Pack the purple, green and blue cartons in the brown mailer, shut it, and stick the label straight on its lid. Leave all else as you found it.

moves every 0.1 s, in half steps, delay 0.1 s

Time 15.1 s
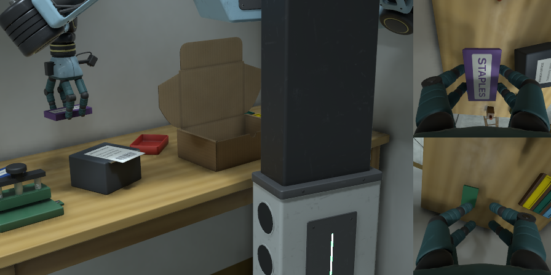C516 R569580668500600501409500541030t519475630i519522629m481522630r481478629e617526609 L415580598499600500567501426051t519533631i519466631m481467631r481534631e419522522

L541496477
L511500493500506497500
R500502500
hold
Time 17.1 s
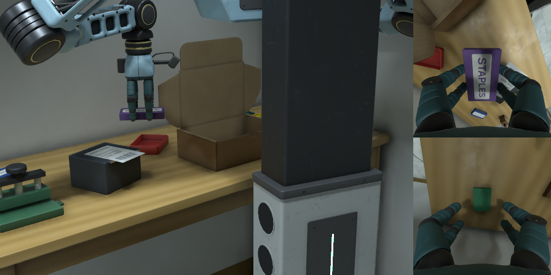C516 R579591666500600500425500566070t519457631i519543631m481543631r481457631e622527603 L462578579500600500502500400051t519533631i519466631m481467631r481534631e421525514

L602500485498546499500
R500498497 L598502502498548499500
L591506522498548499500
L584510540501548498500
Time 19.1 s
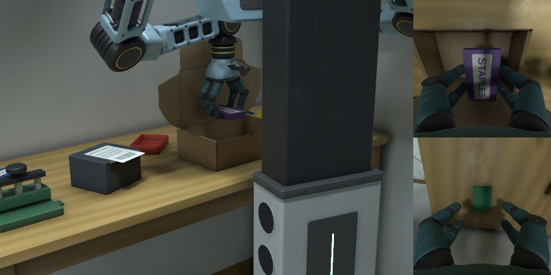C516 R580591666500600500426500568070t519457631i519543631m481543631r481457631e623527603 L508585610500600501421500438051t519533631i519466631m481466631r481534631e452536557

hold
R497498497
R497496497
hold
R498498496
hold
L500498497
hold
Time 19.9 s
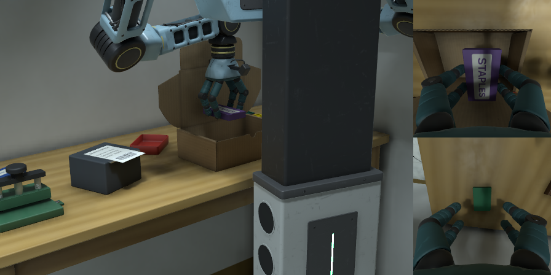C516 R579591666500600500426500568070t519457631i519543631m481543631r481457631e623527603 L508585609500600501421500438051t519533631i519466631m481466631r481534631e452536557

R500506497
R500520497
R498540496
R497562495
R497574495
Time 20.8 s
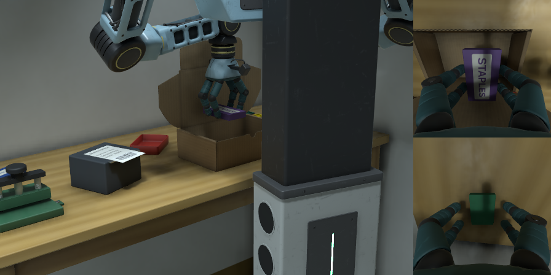C516 R579608666500600500426500568070t519457631i519543631m481543631r481457631e617532602 L508585609500600501421500438051t519533631i519466631m481466631r481534631e452536557

hold
R500504497
hold
hold
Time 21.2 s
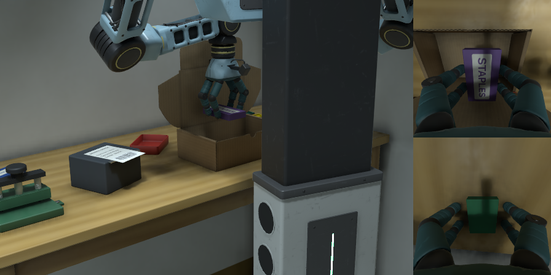C516 R579613665500600500426500567070t519457631i519543631m481543631r481457631e615533602 L508585609500600501421500438051t519533631i519466631m481466631r481534631e452536557

L497518497
L494542498500498500500
L494576498
L497598497500498500500
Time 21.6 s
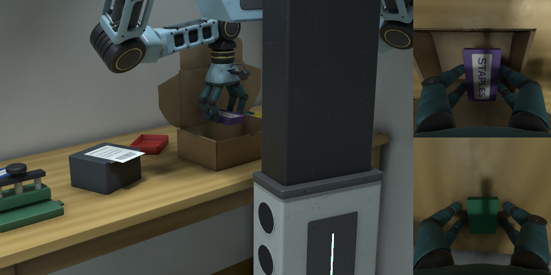C516 R579613665500600500426500568070t519457631i519543631m481543631r481457631e615533602 L508590609500600500422500438051t519533631i519466631m481466631r481534631e452536557

L498600496
L500590497
L498568499
L500552497
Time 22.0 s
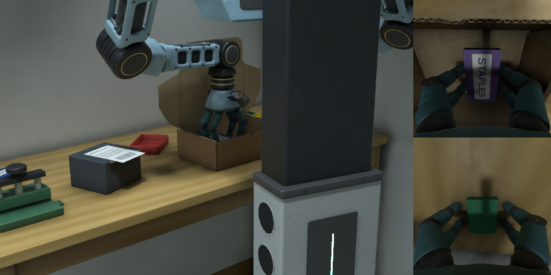C516 R579613665500600500426500568070t519457631i519543631m481543631r481457631e615533602 L507607609500600500422499437051t519533631i519466631m481466631r481534631e455539554

L500528497
L498512496
hold
hold
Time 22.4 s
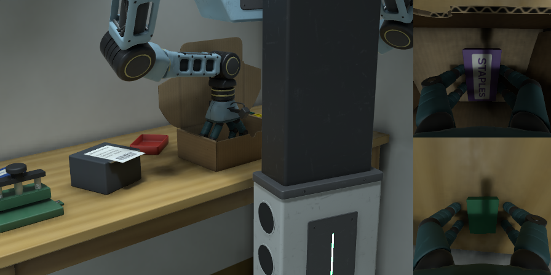C516 R579613665500600500426500568070t519457631i519543631m481543631r481457631e615533602 L507612609500600500422500437051t519533631i519466631m481466631r481534631e457540554

hold
hold
hold
L498498499
L497498497
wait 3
Rt500506500i500494500m500494500r500506500 Lt500495500i500510499m500509499r500491499
Rt500512500i500488500m500488500r500512500 Lt500498500i500503500m500503500r500497500
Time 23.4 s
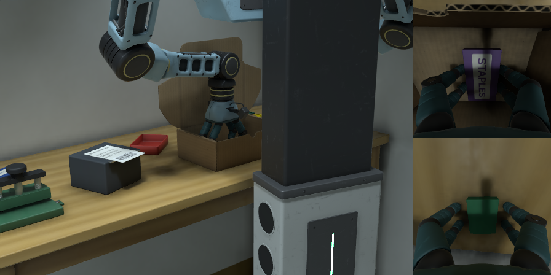C516 R579613665500600500426500568070t519457631i519543631m481543631r481457631e615533602 L507612609500600500422500437051t519533631i519466631m481466631r481534631e457540553

Rt500512500i500488500m500488500r500512500 Lt500501500i500499500m500499500r500501500
Rt500511500i500488500m500489500r500511500 Lt500503500i500497500m500497500r500503500
Rt500503500i500495500m500495500r500505500 Lt500505500i500495500m500495500r500505500
Rt500505499i500491498m500491498r500509498 Lt500510500i500490500m500490500r500510500
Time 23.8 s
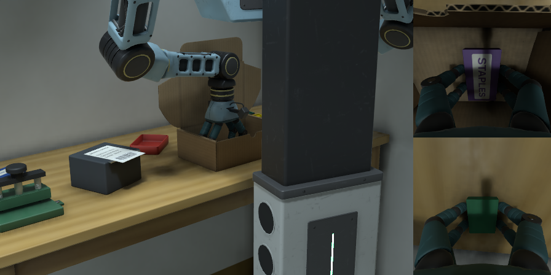C516 R579613665500600500426500568047t519469631i519533631m481532631r481468631e615533602 L507612609500600500422500437055t519535631i519464631m481465631r481535631e457540553

Rt500508498i500486497m500486497r500513497 Lt500507500i500493500m500493500r500507500
hold
L498496499
L498480499
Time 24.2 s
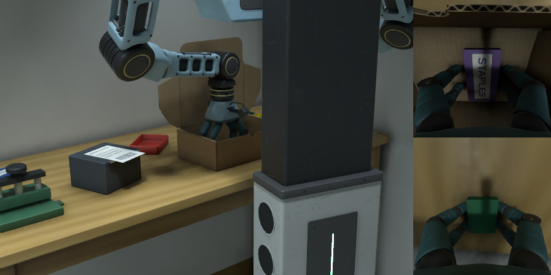C516 R579613665500600500426500568045t519470631i519531631m481531631r481469631e615533602 L507612609500600500422500437070t519543631i519457631m481457631r481543631e457540553

L498458499
L500424497
R500494497 L498398496
R500478497 L495380493500498500500e470478517
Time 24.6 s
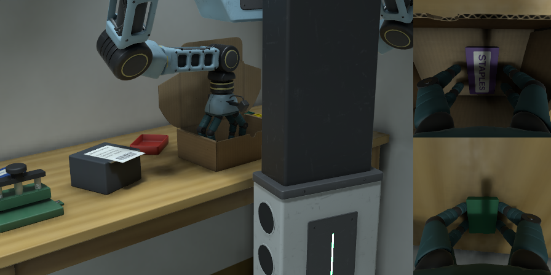C516 R579613665500600500426500568045t519470631i519531631m481531631r481469631e615533602 L507606609500600500422500437071t519543631i519457631m481457631r481543631e455540554

R498456499 L490376487500494500500
R498426499 L476392461500484500500
R498400496 L458416435497472500500
R496380489500498500500 L442448411497462500500
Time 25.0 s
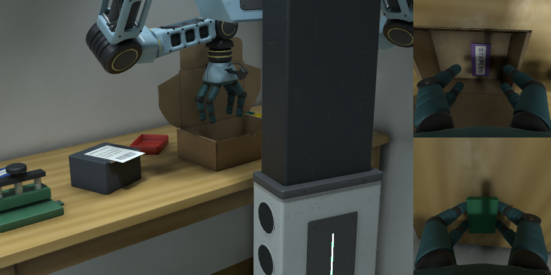C516 R579607666500600500426500568045t519470631i519531631m481531631r481469631e618532602 L506585607500600501424501435071t519543631i519456631m481457631r481543631e449536555

R487374478500492500500 L434474399497456500500
R474388457500480500500 L431488396499454502500
R462410436498468499500 L429494398499454502500
R454440419497460500500 L427496407499454502500
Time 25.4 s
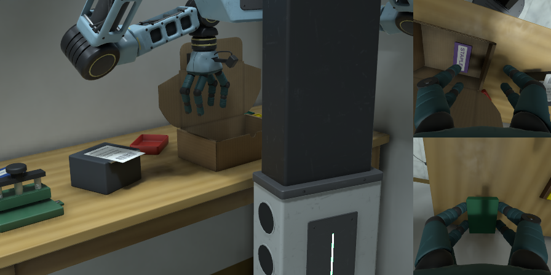C516 R577586663500600501423499564045t519470631i519531631m481531631r481469631e625526602 L495578592500600501442501418071t519543631i519456631m481457631r481543631e439537541

R446464412497456500500 L421500417499452502500
R443484410497454500500 L412504433497452500500
R439492411497454500500 L405506448497454500500
R435496416499454502500 L397508467500454500500
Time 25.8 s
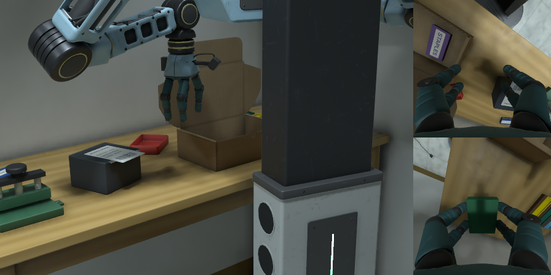C516 R569578649500600501410500543045t519470631i519531631m481531631r481469631e628524600 L482578577500600501467501406071t519543631i519456631m481457631r481543631e428534523

R430500422499454502500 L391510481499454502500
R426502429500454500500 L386514492499454502500
R421506436500456500500 L382516500499454502500
R414508443500456500500 L380516506500456500500
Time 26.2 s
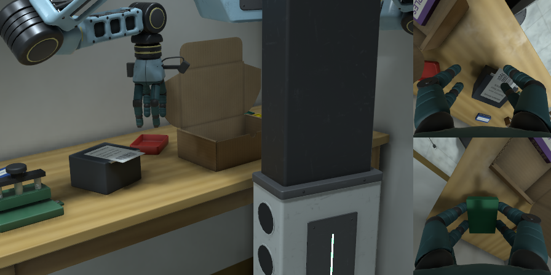C516 R557578635500600501401500517045t519470631i519531631m481531631r481470631e625527600 L464580573500600500494500400071t519543631i519456631m481457631r481543631e420523510

R411510448499454502500 L380514508502456501500
R408512451499454502500 L380514508502454501500
R407512452499454502500 L380514508502454501500
R407514452500456500500 L381516507500454500500
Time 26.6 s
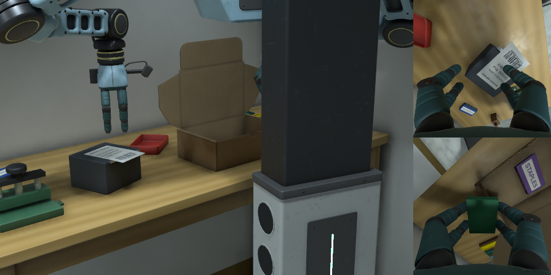C516 R542580626500600500401500490045t519470631i519531631m481531631r481470631e614534603 L443583575500600500522500402071t519543631i519456631m481457631r481543631e415513504

R405512454500456500500 L381514507502454501500
R408514454500456500500 L381514507500454503500
R408512454499454502500 L381514507500454503500
R411512456500456503500 L381514507500456503500
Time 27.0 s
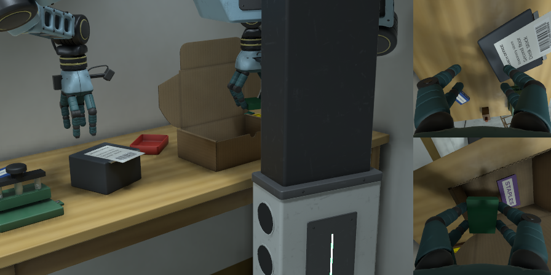C516 R525583618501600500407501464045t519470631i519531631m481531631r481470631e599538606 L421585576501600500548500412071t519543631i519456631m481457631r481543631e414509503

R419510460500460503500 L383514508502456501500
R435510468500468503500 L383516508502456501500
R455506475499476502500 L383514508500454500500
R476502485 L389514508499456502500
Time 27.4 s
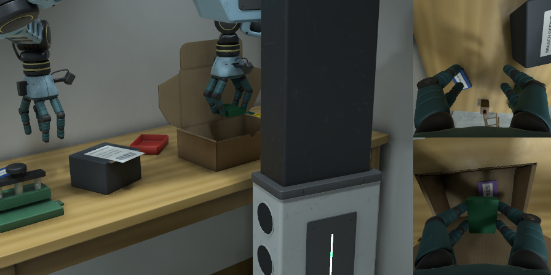C516 R510585611501600500419501442045t519470631i519531631m481531631r481470631e586540607 L400588578501600500570500428071t519543631i519456631m481457631r481543631e414511505

R491500492 L397512507499460502500
L420510505500468503500
L442508503500476503500
L470504501
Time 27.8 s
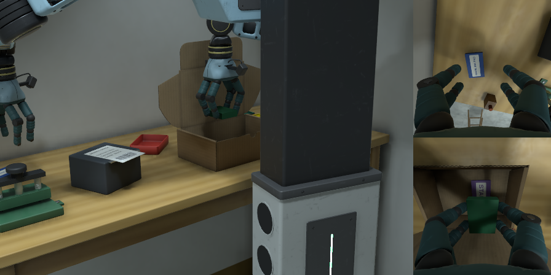C516 R507585609500600500422500437045t519470631i519531631m481531631r481470631e583540607 L381591579502600500585499448071t519543631i519456631m481457631r481543631e415516513

L489500501500494503500
hold
hold
hold
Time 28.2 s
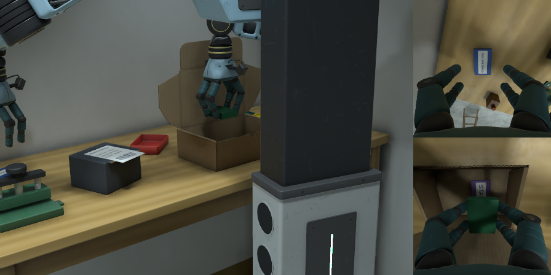C516 R507585609500600500422500437045t519470631i519531631m481531631r481470631e583540607 L377592579501600500588500453071t519543631i519456631m481457631r481543631e415517516

hold
hold
R504500501
R507500501 L506496500
hold
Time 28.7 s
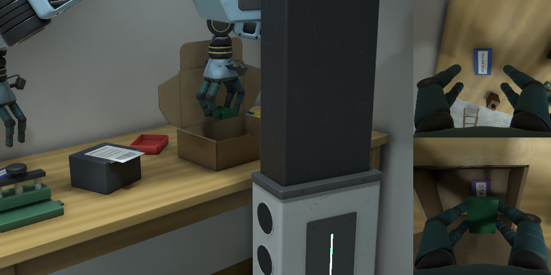C516 R507585609500600500422500437045t519470631i519531631m481531631r481470631e583540607 L377592579500600500588500453071t519543631i519456631m481457631r481543631e415517515

hold
L503498500
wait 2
R504516498
R506536500
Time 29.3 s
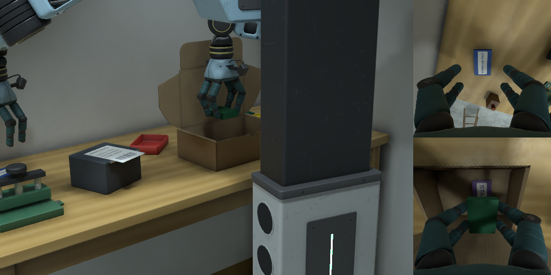C516 R507586609500600500422500437045t519470631i519531631m481531631r481470631e583540607 L377591579500600500588500453071t519543631i519456631m481457631r481543631e415517516

R507566498
R507584498
R506586500
R504574498
